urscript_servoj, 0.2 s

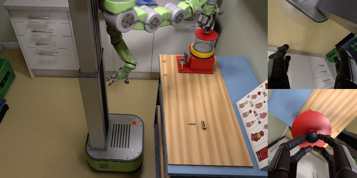R joints -39 67 1 45 61 -152 -119, 561 186 1147, 0 -4 -100, -75 -66 3, 26, tips 19 -21 147, 18 21 146, -18 8 143, -18 -8 143. L joints -3 -43 45 23 147 63 -151, -2 257 611, -44 24 -87, -80 -55 25, 126, tips 18 74 147, 18 -74 147, -18 -74 147, -18 74 147. Torso joints 824. Base. Camera 176 -1183 1939, -2 71 -70, 100 4 1
servoj([-0.6863, 1.1739, 0.0130, 0.7781, 1.0689, -2.6455, -2.0822]) # right
rq_move(203) # right
set_thumb([0.019, -0.021, 0.147]) # right
set_index([0.018, 0.021, 0.146]) # right
set_middle([-0.018, 0.008, 0.143]) # right
set_ring([-0.018, -0.008, 0.143]) # right
servoj([-0.0498, -0.7502, 0.7880, 0.4078, 2.5693, 1.1008, -2.6298]) # left
rq_move(0) # left
set_thumb([0.018, 0.074, 0.147]) # left
set_index([0.018, -0.074, 0.147]) # left
set_middle([-0.018, -0.074, 0.147]) # left
set_ring([-0.018, 0.074, 0.147]) # left
set_torso([0.824])
set_base([0.000, 0.000, 0.0000])

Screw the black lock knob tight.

servoj([-0.6835, 1.2159, 0.0066, 0.7006, 1.0127, -2.5651, -1.8676]) # right
rq_move(234) # right
set_thumb([0.019, -0.007, 0.141]) # right
set_index([0.018, 0.004, 0.140]) # right
set_middle([-0.018, 0.003, 0.141]) # right
set_ring([-0.018, -0.003, 0.141]) # right
servoj([-0.0509, -0.7512, 0.7884, 0.4084, 2.5699, 1.1006, -2.6291]) # left
set_base([0.000, 0.000, -0.0001])
